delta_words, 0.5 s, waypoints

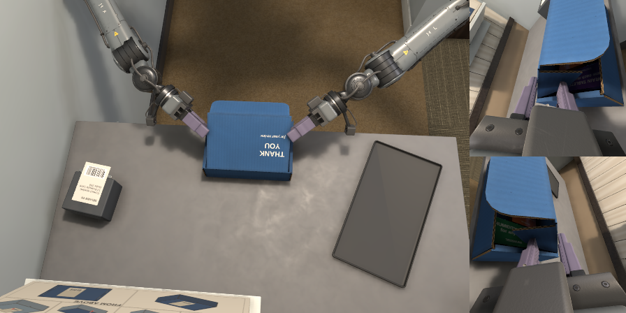R -142 986 439, 72 33 -61, -4 -86 -51, 34. L 101 986 421, -81 33 -49, 4 86 51, 35. Base. Camera 1903, -5 94 34, 100 6 0

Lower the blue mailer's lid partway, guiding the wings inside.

R left 43 up 32 near 16 tipaway 19 tipright 2 close 1 L right 39 up 32 near 24 tipaway 19 tipright 2 close 3 B500500500
